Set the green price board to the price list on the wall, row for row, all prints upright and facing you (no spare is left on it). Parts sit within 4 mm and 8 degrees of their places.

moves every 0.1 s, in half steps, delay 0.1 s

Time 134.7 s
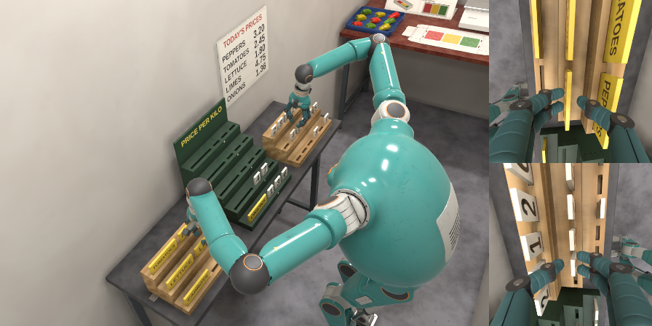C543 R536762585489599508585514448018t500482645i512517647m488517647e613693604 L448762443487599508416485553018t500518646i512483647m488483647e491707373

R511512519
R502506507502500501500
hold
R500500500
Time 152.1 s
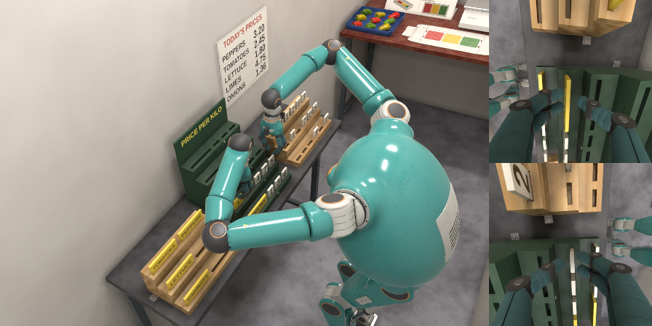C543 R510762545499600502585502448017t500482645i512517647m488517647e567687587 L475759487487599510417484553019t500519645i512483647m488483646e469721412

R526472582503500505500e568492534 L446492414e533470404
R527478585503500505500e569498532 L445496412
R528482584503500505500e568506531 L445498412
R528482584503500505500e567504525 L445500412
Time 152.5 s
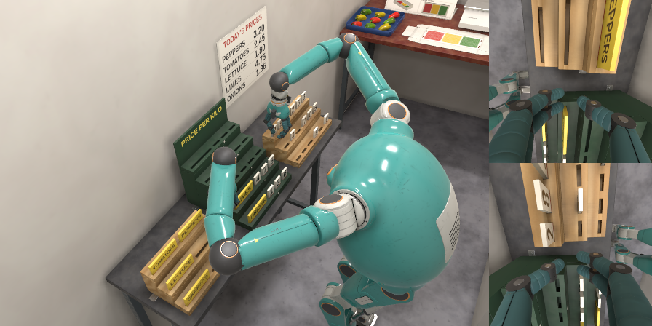C543 R515756562495600504585506448017t500482645i512517647m488517647e582685595 L463757468487599509416484552019t500519645i512483647m488483646e476716392

R528484586503500505500 L445502412
R528486586503500505500 L445502412
R528492586505500504500 L445504412497500500500
R525496584505500504500 L445506412
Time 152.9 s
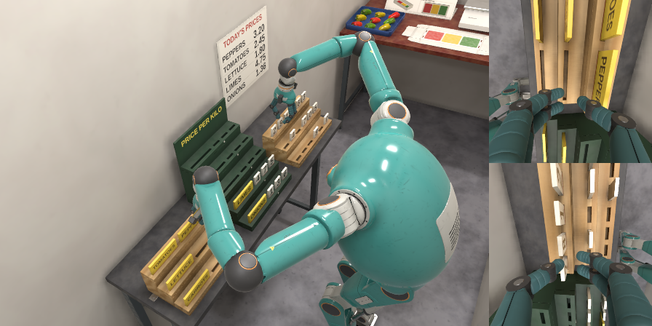C543 R521752581491599506585511448017t500482645i512517647m488517647e597687600 L451757449487599509416484552019t500519645i512483647m488483646e487708377

R524502573502500504500 L445508412
R519506556 L445508412
R511510537502500501500e519504502 L448510415
R505510519e513498500 L451514420
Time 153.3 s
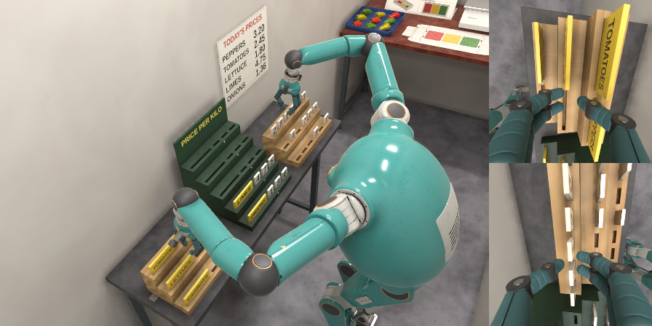C543 R526753596489599507585513448017t500482645i512517647m488517647e607691603 L439759430487599509416484552019t500519645i512483647m488483646e496702370

R502506507502500501500 L457516432
L469516449
R500502500 L481514469
L488512483
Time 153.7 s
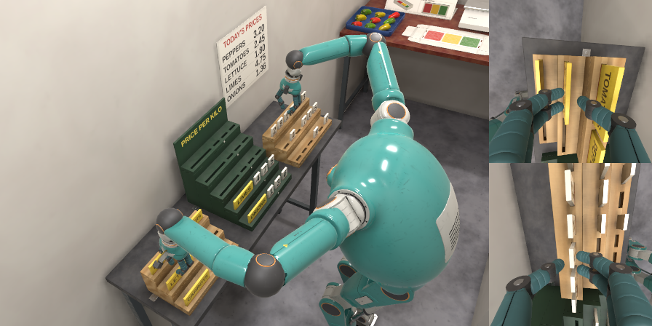C543 R526754597488599508585514449017t500482645i512517647m488517647e608691603 L431762416487599509416484552019t500519645i512483647m488483646e499700368

L495508493
hold
hold
R498512499t500504500i500496500m500496500
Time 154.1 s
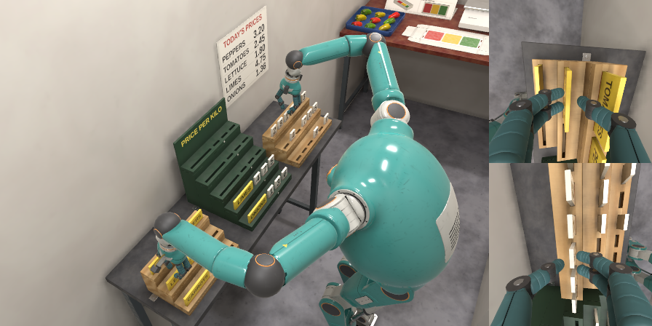C543 R526754597488599508585514449017t500482645i512517647m488517647e608691603 L430763415487599509416484553019t500519645i512483647m488483646e499700368

R498524499500502500500t500505500i500495500m500495500
R499528502m500495500
R499524502t500505500i500495500m500495500
R500520500t500505500i500495500m500495500
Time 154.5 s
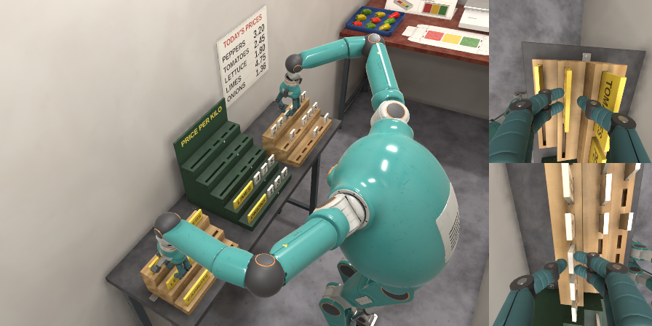C543 R526759597488599508584514448009t500487645i512513647m488512647e607692603 L430763415486599509416484553019t500519645i512483647m488483646e499700368

R500512500t500505500i500495500m500495500
R500506500t500502499i500498499m500498499
R500502500t500507496i500495497m500495497
R500492500t500512494i500492496m500491496 L500500500
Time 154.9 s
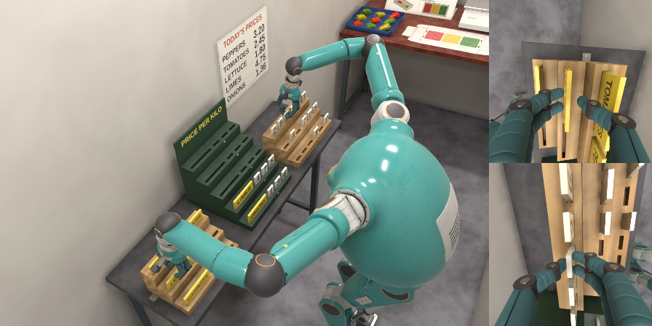C543 R526761597488599508584514448005t500488646i512510647m488510647e607693604 L430763415486599509416484552019t500519645i512483647m488483646e499700368

R500480500t500513494i500491496m500491496
R500466500m500490496
R498454499
R495440496
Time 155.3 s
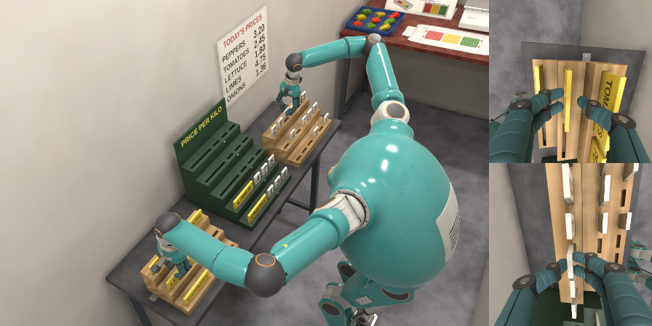C543 R526756597488599508584514448003t500490645i512510646m488510646e607692603 L430763415486599509416484552019t500519645i512483647m488483646e499700368

R490430487500500497500e486474489
R476428463498500496500e465464483
R462434439498500496500
R451456420498500496500
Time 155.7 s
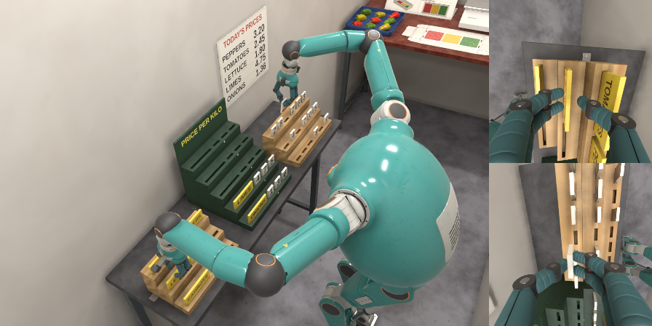C543 R522741591490599507584513448003t500490645i512510646m488510646e604687601 L430763415486599509416484552019t500519645i512483647m488483646e499700368

R443480411498500496500
R441498407498500496500e418480468
R443508408498500496500e419484464
R443514408497500498500e420488459
